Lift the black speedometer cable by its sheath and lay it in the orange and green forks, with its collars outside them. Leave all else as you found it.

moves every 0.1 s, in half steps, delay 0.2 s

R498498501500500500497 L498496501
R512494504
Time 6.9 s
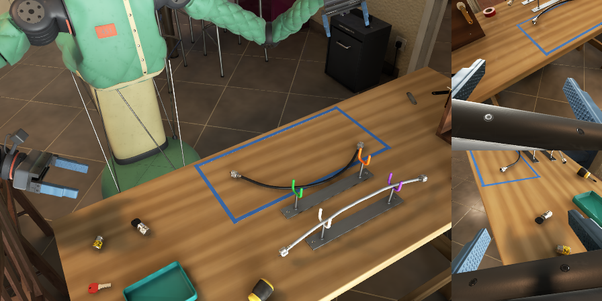C542 R408660407591542503517470406110e246658460 L587648553504547412407533513110e531710674

R533492506502498503492
R561488512504496507500 L498498501
R582484514503494508495
R595482515504494509500
R599482518505494511495
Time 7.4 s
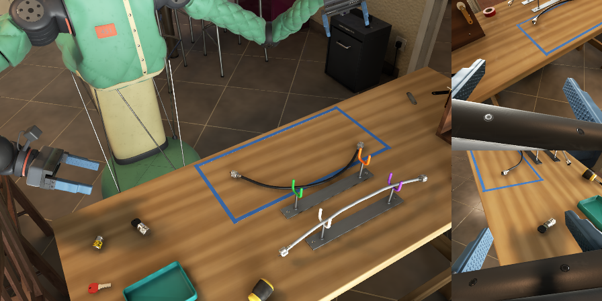C542 R418659409589545506520472406097e253661455 L587648553505547412407533513110e532710674

R496498501500500500500 L497496502
R498496501
R501498502 L498496501
R498500501
hold
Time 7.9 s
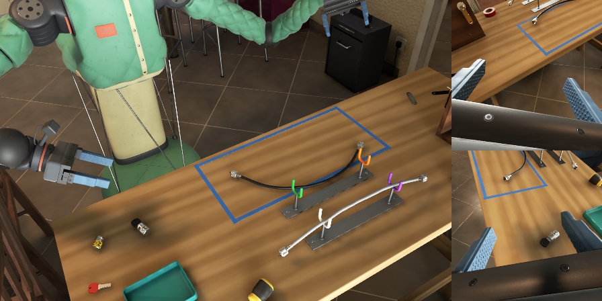C542 R425657410588547508522473406092e262663450 L587648553505547412407533513110e531710674

hold
Re504492495
R498498501e501484494
Re499480496
hold
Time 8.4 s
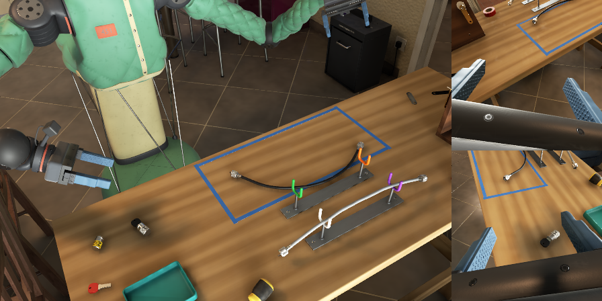C542 R425658410588547508522474406092e262663449 L587649552504547412407533513110e532710674

R497496502
hold
hold
hold
R498494501 L497492502
R497484502e506490498 L497482502e504482499
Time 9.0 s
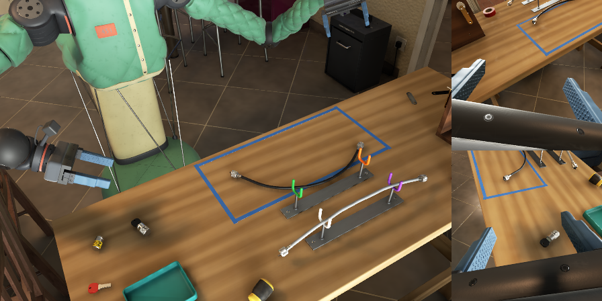C542 R425657410588547508522474406092e261660449 L587649552504547412407533513110e531710674

R497470502e506476498 L498470501e503468498
R497456502e506464498 L498456501e503456498
R498448501e507460496 L497448502e506450498
R497444499e508458494 L497442502e511448498
R497448499e508460494 L497448499e509450496
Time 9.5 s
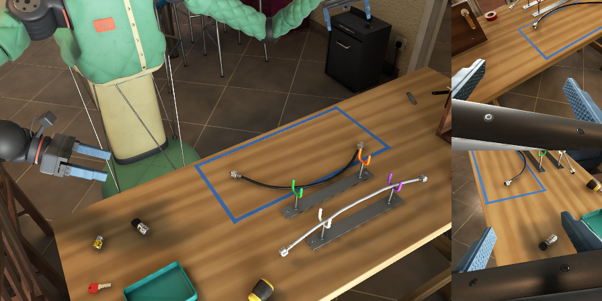C542 R425650410588547508522473406092e261654449 L587642552504547412407533513110e532704674

R498454501e507462496 L497454499e505454497
R498460501e506464498 L498460501e502458499
R498458501e506464498 L497456502e502456499
R496454501e508462497 L497452502e505454497
R497452502e507460496 L497450502e506452498
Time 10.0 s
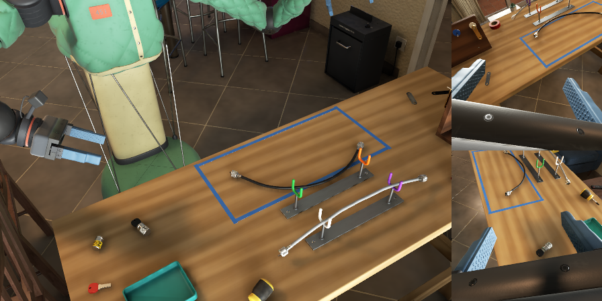C542 R425638410588547508522473406092e261643449 L587629552504547412407533513110e532692674

R498458501e508462497 L497456499e503456498
R498458501e508464497 L497458499e503456498
R497456499e508462497 L498456501e503456498
R496456501e508462497 L497454502e503454498
R497454502e508462497 L497454502e503454498
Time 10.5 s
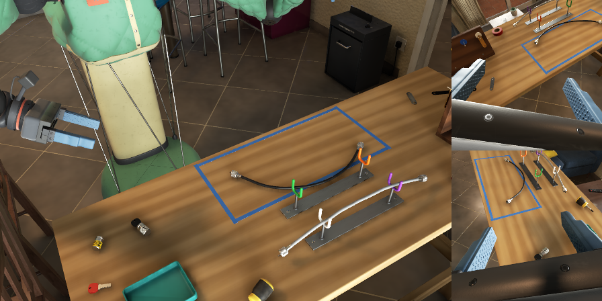C542 R425627410588547508522474406092e261631449 L587618552504547412407533513110e532681674

R497458502e508462497 L497458502e502456499
R498470501e506468498 L498470501e497464499
R497484499e506484498 L497482499e499478498
hold
hold
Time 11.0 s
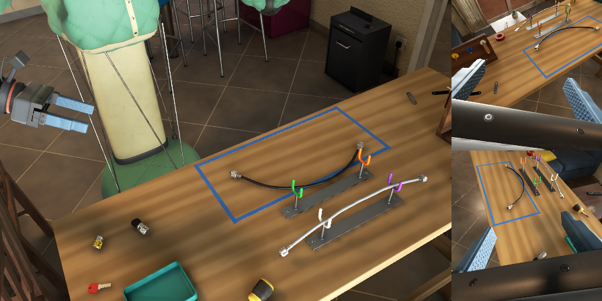C542 R425617410588547508522473406092e261620449 L587609552504547412407533513110e531670674

hold
hold
R501496504500500500497
R521494505502498503500 L497496502
R544492509503496508500
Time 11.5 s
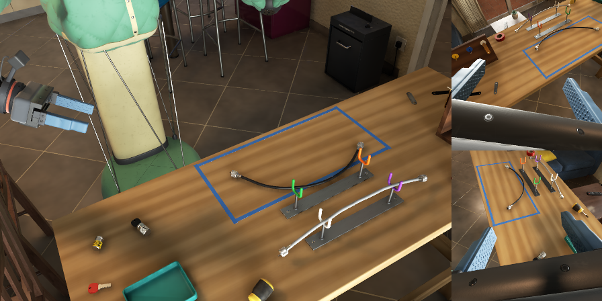C542 R425617410588547508522474406092e261620449 L587609552504547412407533513110e531670674

R573490511503494512496
R593488517506492515492
R602486518507492517500
R600486519507492517495e626488446 L498496504
R598484520505492518500e624480452
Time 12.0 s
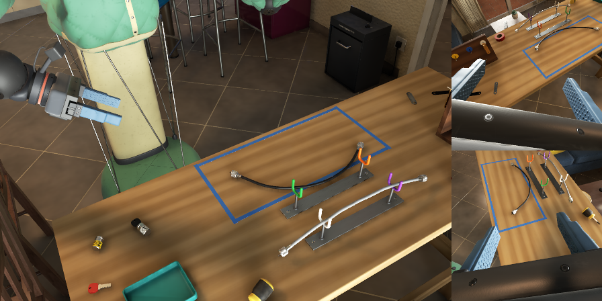C542 R443616413582555515530480407081e278621440 L587609552504547412407533513110e531670674

R597484519504492517495e625480459 L495494503
R600488519506492515500
R601494516506494515496
R603500517505496514500
R603506517503496512495
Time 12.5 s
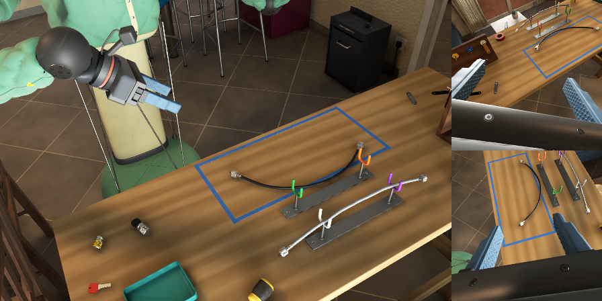C542 R470613417571566524539491408067e309616429 L587609552505547412407533513110e531670674

R599512518502498511500
R599520518501498509496e618490500
R597526514501500504500e607494505
R597534514501502504496
R593544512499504503500
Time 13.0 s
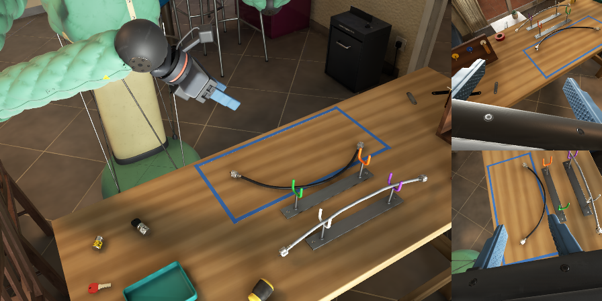C542 R498618421563572528543498410058e341613426 L587609552504547412407533513110e531670674

R593548512497506499496
R589556510496506498500
R584558510496508498497e584518525
R582564510495508496500
R582566510495508496497
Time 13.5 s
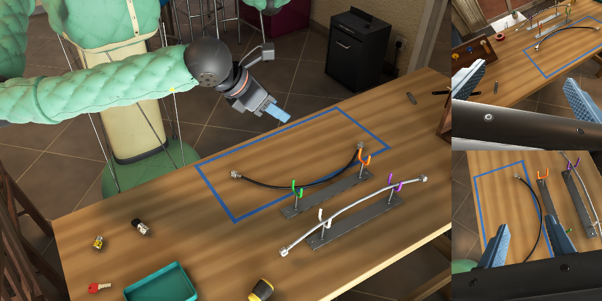C542 R524631425563574526540498408047e365615429 L587609552504547412407533513110e531670674

R578568508495510496500
R573562508494510494500
R558550507495508496500
R538532503498506497500e548512525
R517514500
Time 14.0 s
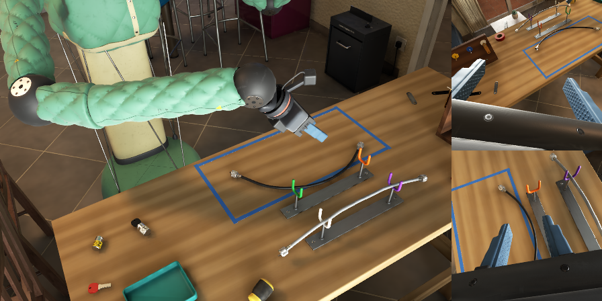C542 R546649427566573518533494406044e383621437 L587609552504547412407533513110e531670674

R501502502499502498497
R496498501499500498497
hold
hold
hold
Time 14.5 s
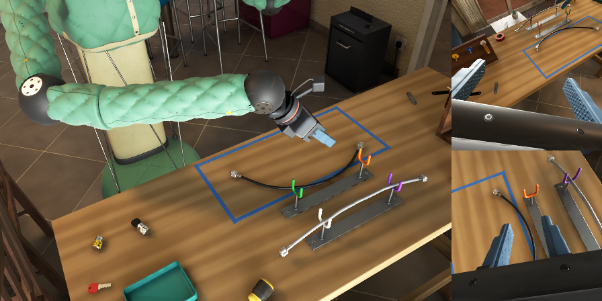C542 R550652427567572516531492405041e387623439 L587608552505547412407533513110e531670674

R497496502
R497498502499500503497
R496516501498500508500
R496536501497502514495
R494560499496504522500
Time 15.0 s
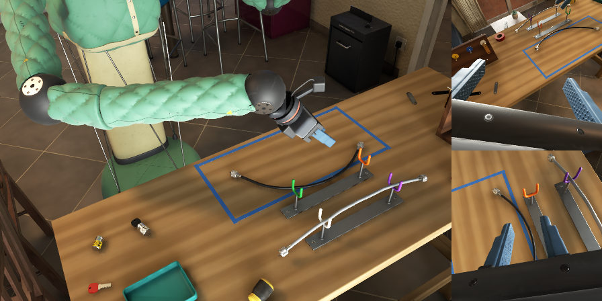C542 R550653427566573516531492405038e388623439 L587609552504547412407533513110e531670674

R493572497493504529495e555490523
R492580498492502532500e562488528
R491580497494502531500 L497496502
R493572500494502523500
R493566500495502518500
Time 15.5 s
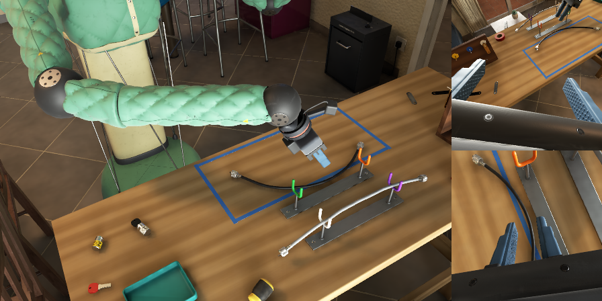C542 R549672426548587511531495405028e396621442 L587609552504547412407533513110e531670674

R493554500
R496542501499502503500
R497528502
R499512503e527502515
R497506502e521500513
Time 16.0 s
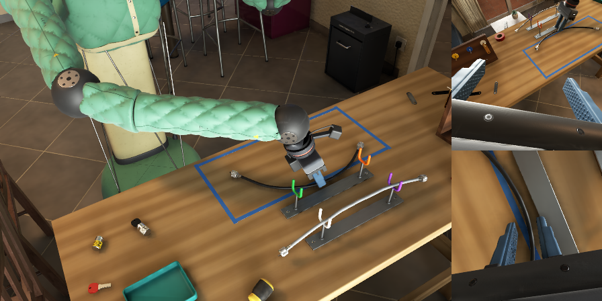C542 R548688426538592509529497404028e402625448 L587609552504547412407533513110e531670674

hold
R497496499
R497494499500500500472
hold
hold
hold
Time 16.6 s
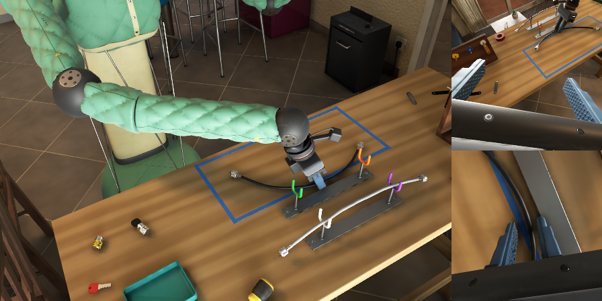C542 R548689426538592508529497404028e403625448 L587609552504547412407533513110e531670674

hold
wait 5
R494494502
R494492502
hold
hold
